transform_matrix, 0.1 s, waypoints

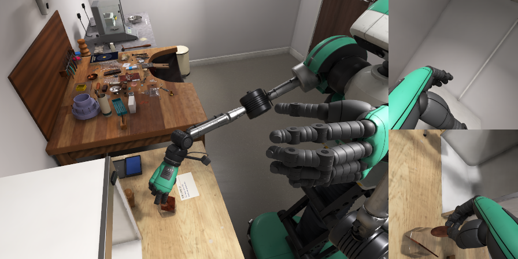R 681 -35 119, 31 -8 -95, 48 87 9, 0, tips 15 46 122, 24 56 125, 7 58 124, -10 43 56, -22 42 51. L 499 266 660, 86 -50 -11, -50 -81 -31, 96, tips 15 12 123, 21 -106 124, 4 -106 125, -13 -107 122, -28 -104 102. Camera 645 467 854, -13 -74 -66, -97 22 -5
right matrix: -0.818 0.484 0.312 0.681 0.485 0.871 -0.081 -0.035 -0.311 0.085 -0.947 0.119; gripper: 0.000; thumb: 0.015 0.046 0.122; index: 0.024 0.056 0.125; middle: 0.007 0.058 0.124; ring: -0.010 0.043 0.056; little: -0.022 0.042 0.051
left matrix: -0.068 -0.505 0.861 0.499 -0.321 -0.806 -0.498 0.266 0.944 -0.311 -0.107 0.660; gripper: 0.096; thumb: 0.015 0.012 0.123; index: 0.021 -0.106 0.124; middle: 0.004 -0.106 0.125; ring: -0.013 -0.107 0.122; little: -0.028 -0.104 0.102

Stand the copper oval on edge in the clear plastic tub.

right matrix: -0.817 0.484 0.315 0.683 0.485 0.871 -0.080 -0.034 -0.313 0.087 -0.946 0.108; thumb: 0.017 0.057 0.118; index: 0.022 0.048 0.122; middle: 0.006 0.050 0.121; ring: -0.010 0.043 0.057
left matrix: -0.066 -0.503 0.862 0.499 -0.321 -0.807 -0.496 0.266 0.945 -0.309 -0.109 0.660
